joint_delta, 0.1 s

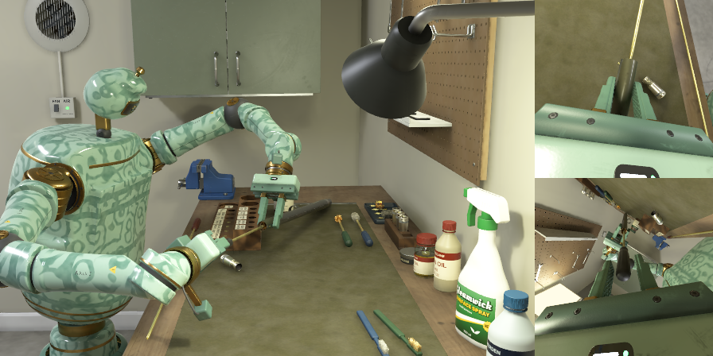R joints 79 72 -66 78 -43 95 -161, 525 -327 1043, 9 99 -12, -73 -1 -68, 34. L joints 131 19 -121 85 -42 54 108, 550 -22 1013, -3 -63 -78, -100 7 -1, 28. Torso joints 235. Base. Camera 892 -1304 1397, -25 95 -20, 97 26 -1

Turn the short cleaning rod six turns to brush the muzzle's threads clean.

R499500501501499501492500 L502501501501501502500472 B500500500
